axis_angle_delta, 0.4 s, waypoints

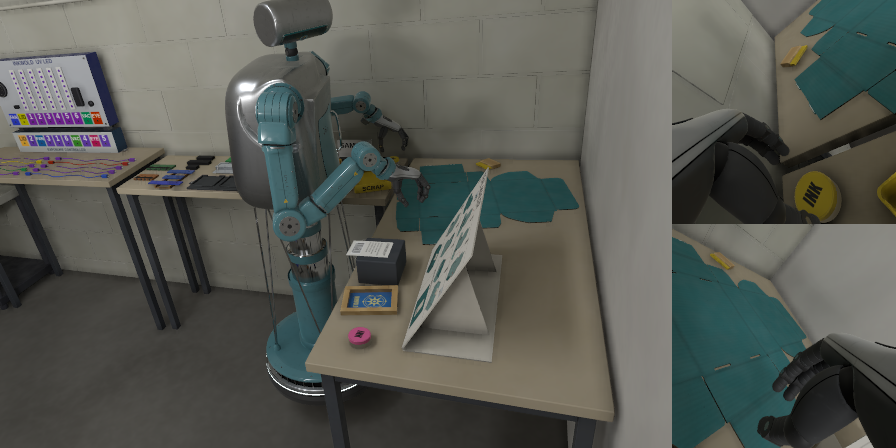R 388 -131 118, 15 7 -99, 89 42 17, 30, tips 16 24 124, 21 69 126, 4 70 125. L 291 439 68, 0 -1 -100, -98 -17 0, 69, tips 15 -4 124, 21 -88 126, 4 -89 126. Base. Camera 462 -1526 811, -19 86 -47, 98 16 -12

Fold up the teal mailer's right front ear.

right position: 0.0 0.4 -1.6; rotation: 0.31 -0.35 0.88 8.5; gripper: 3.0; thumb: 0.0 0.0 0.0; index: 0.0 0.0 0.0; middle: 0.0 0.0 0.0
left position: 1.6 -2.7 -0.7; rotation: 0.85 -0.20 -0.49 9.9; gripper: 5.1; thumb: 0.0 -1.1 0.0; index: 0.0 1.0 0.0; middle: 0.0 1.0 0.0
base: 0.0 0.0 0.0
